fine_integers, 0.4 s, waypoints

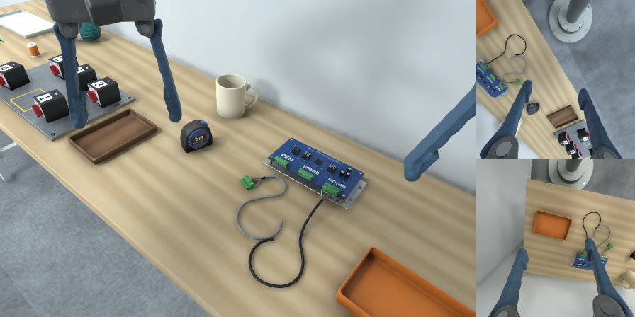R 557 -161 1084, 0 0 -100, -20 98 0, 124. L 452 239 1081, -2 -1 -100, -65 76 0, 102. Camera 216 -58 1325, 65 36 -67, 52 -86 4
55715,-16062,108438,-3197,31245,-9,12400,45218,23901,108056,10909,-29281,29,10194

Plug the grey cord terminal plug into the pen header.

55710,-16065,108443,-3198,31245,4,12400,48225,22796,106056,20070,-23947,282,9093
